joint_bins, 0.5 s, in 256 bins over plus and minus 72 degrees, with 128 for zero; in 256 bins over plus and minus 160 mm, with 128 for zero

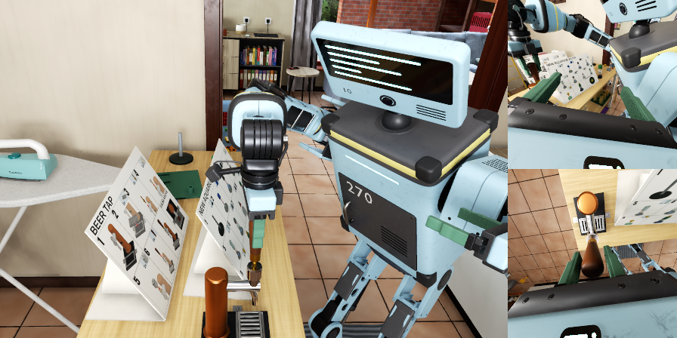R joints 139 -2 -100 59 -62 95 86, 528 36 296, 0 0 -100, -45 -89 0, 41. L joints 28 50 41 134 -33 80 -39, 258 268 376, 3 -100 -7, -98 -1 -21, 110. Torso joints 446. Base. Camera 904 540 783, -51 -71 -48, -82 57 4

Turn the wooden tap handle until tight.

123 129 137 128 119 133 27 94 128 128 128 128 128 128 128 255 128 128 128 128
